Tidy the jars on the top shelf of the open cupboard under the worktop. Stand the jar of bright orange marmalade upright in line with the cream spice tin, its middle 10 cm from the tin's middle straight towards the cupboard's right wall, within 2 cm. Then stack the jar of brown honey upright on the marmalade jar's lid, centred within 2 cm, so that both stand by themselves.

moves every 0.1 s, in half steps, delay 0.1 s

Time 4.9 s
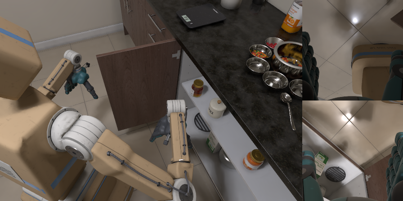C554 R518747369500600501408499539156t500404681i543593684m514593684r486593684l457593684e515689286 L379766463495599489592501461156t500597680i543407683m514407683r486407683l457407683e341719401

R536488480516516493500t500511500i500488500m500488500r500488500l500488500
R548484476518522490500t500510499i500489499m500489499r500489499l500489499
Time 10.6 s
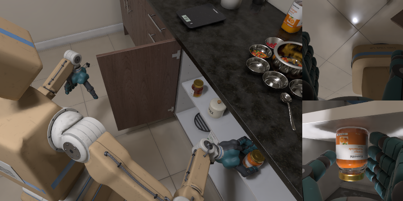C554 R607742340589545503497500600065t500451681i543542684m514542684r486542684l457542684e512682270 L379766463495599489592501461156t500597680i543407683m514407683r486407683l457407683e341719401

Ri500495500m500495500l500495500
Ri500494500m500494500l500494500
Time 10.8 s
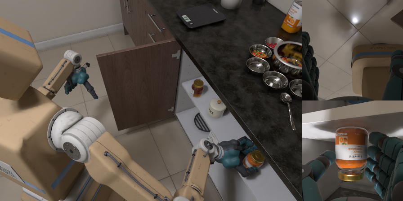C554 R607742340589545503497500600065t500450681i543541684m514541684r486541684l457541684e512682270 L379766463495599489592501461156t500597680i543407683m514407683r486407683l457407683e341719401

hold
hold
Ri500494500m500494500l500494500
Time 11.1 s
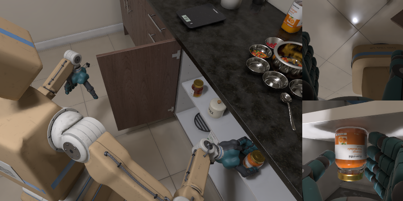C554 R607742340589545503497500600064t500450681i543540684m514540684r486540684l457540684e512682270 L379766463495599489592501461156t500597680i543407683m514407683r486407683l457407683e341719401

hold
Rt500500499
Ri500494499m500494499l500494499
hold
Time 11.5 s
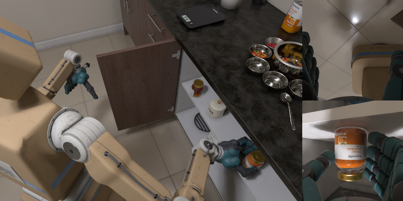C554 R607742340589545503497500600065t500449681i543539684m514539684r486540684l457539684e512682270 L379766463495599489592501461156t500597680i543407683m514407683r486407683l457407683e341719401

hold
Rt500501500
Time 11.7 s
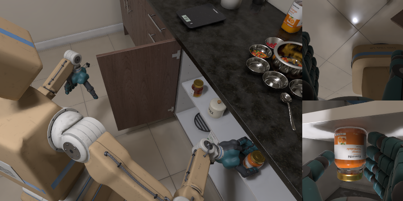C554 R607742340589545503497500600064t500449680i543538684m514538684r486538684l457538684e512682270 L379766463495599489592501461156t500597680i543407683m514407683r486407683l457407683e341719401

hold
Ri500499500m500499500r500502500l500499500
Rt500506500i500497500m500497500r500497500l500497500
Rt500512499i500495499m500495499r500495499l500495499
R498494499t500518497i500492498m500492498r500492498l500492498
R498484499
R498470499t500517498i500492499m500492499r500492499l500492499
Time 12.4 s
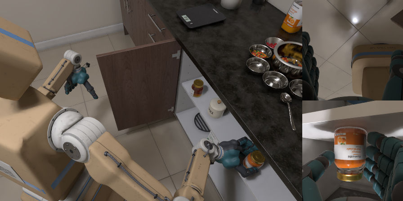C554 R607742340589545503497500600062t500450680i543537683m514537683r486538683l457537683e512681270 L379766463495599489592501461156t500597680i543407683m514407683r486407683l457407683e341719401

R499462502
R498466503t500516498i500492499m500492499r500492499l500492499
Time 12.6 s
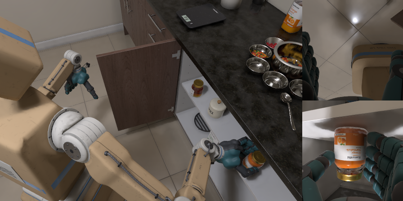C554 R607740340589545503497500600056t500453680i543535683m514535683r486535683l457535683e514677269 L379766463495599489592501461156t500597680i543407683m514407683r486407683l457407683e341719401

R498478499t500514498i500492499m500491499r500491499l500492499
Rt500508499i500493499m500492499l500492499
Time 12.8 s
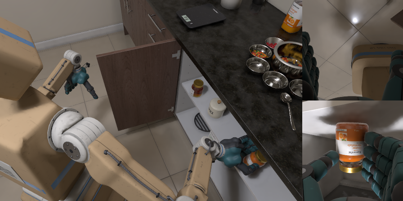C554 R607736340589545503496500600043t500462679i543531683m514531683r486531683l457531683e515675269 L378766463495599489592500461156t500597680i543407683m514407683r486407683l457407683e341719401

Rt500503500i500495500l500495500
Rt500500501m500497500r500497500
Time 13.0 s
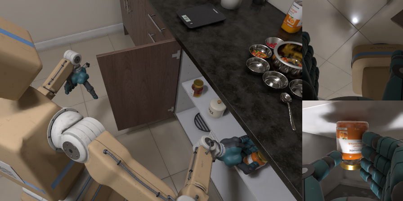C554 R607736340589545503497500600035t500466678i543527682m514527682r486527682l457527682e515675269 L378767463495599489592501461156t500597680i543407683m514407683r486407683l457407683e341719401

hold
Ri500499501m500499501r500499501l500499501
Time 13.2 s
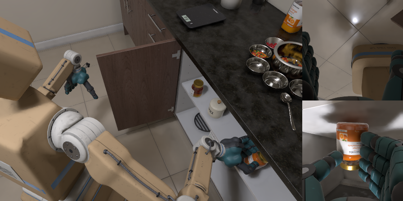C554 R607736340589545503497500600034t500466679i543525682m514525682r486525682l457525682e515675269 L379767463495599489592501461156t500597680i543407683m514407683r486407683l457407683e341719401

hold
R497492498t500501500i500498500m500498500r500498500l500498500
R498490496t500502500i500498500m500498500r500498500l500498500
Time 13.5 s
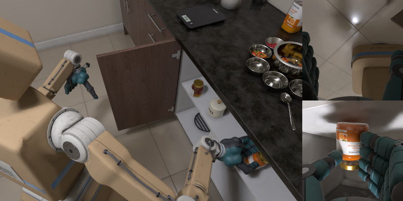C554 R607736340589545503497500600034t500465679i543525683m514525683r486525683l457525683e515675269 L379766463495599489592501461156t500597680i543407683m514407683r486407683l457407683e341719401

R499492497t500503500i500497500m500497500r500498500l500497500
Rt500502500i500498500m500498500l500498500
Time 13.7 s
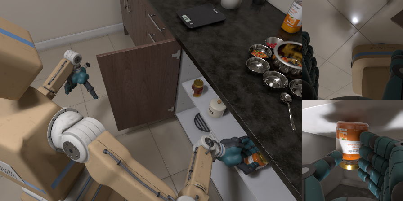C554 R607736340589545503497500600032t500466679i543523683m514523683r486523683l457523683e515674268 L379766463495599489592501461156t500597680i543407683m514407683r486407683l457407683e341719401

Rt500502500r500498500
Ri500499500m500499500r500499500l500499500
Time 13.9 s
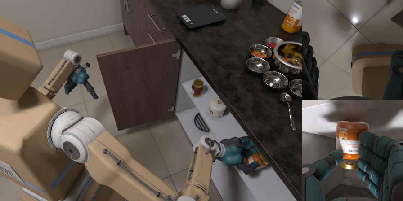C554 R607736340589545503497500600030t500466679i543522683m514522683r486522683l457522683e515674268 L379766463495599489592501461156t500597680i543407683m514407683r486407683l457407683e341719401

Rt500495501i500507501m500507501r500507501l500507501
Rt500482502i500522502m500523502r500522502l500522502
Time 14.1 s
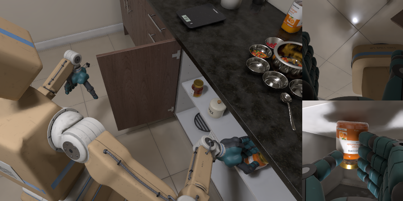C554 R607736340589545503497500600031t500466679i543523683m514523683r486523683l457523683e515674268 L379766463495599489592501461156t500597680i543407683m514407683r486407683l457407683e341719401

Rt500473501i500527501m500531501r500527501l500527501
Rt500474500i500529499m500523500r500529499l500529499
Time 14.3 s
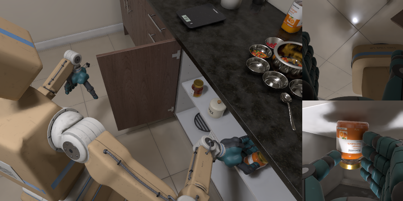C554 R607736340589545503497500600060t500455681i543540685m514540685r486540685l457540685e515674268 L379766463495599489592501461156t500597680i543407683m514407683r486407683l457407683e341719401

Rm500519499
Rt500490499m500511499
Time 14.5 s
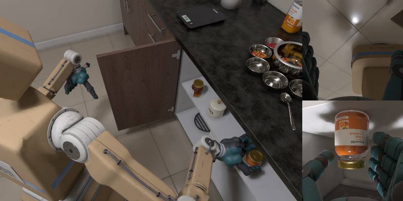C554 R607736340589545503497500600087t500442681i543554684m514554684r486554684l457554684e515674268 L379766463495599489592501461156t500597680i543407683m514407683r486407683l457407683e341719401

Rt500496500
Rt500498500i500502500r500502500l500502500
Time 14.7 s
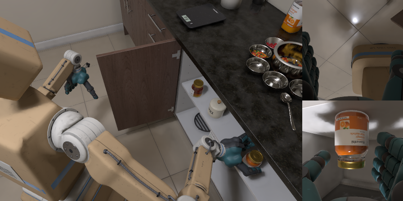C554 R607736340589545503497500600095t500438680i543559683m514559683r486559683l457559683e515674268 L379766463495599489592501461156t500597680i543407683m514407683r486407683l457407683e341719401

hold
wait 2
R495510497
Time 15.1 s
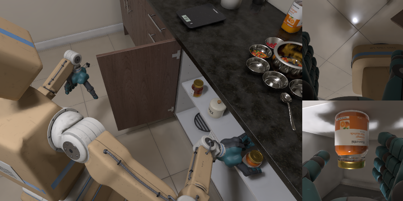C554 R607736340589545503497500600095t500438680i543559684m514559684r486559684l457559684e515674268 L379766463495599489592501461156t500597680i543407683m514407683r486407683l457407683e341719401

R493524496
R494528494
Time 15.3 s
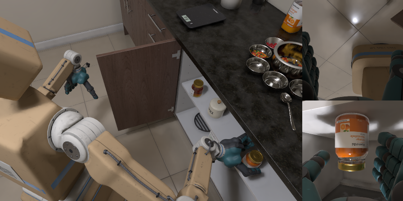C554 R607739340589545503497500600095t500438680i543559684m514559684r486559684l457559684e514677269 L379766463495599489592501461156t500597680i543407683m514407683r486407683l457407683e341719401

R495520497502500501500
R497510498
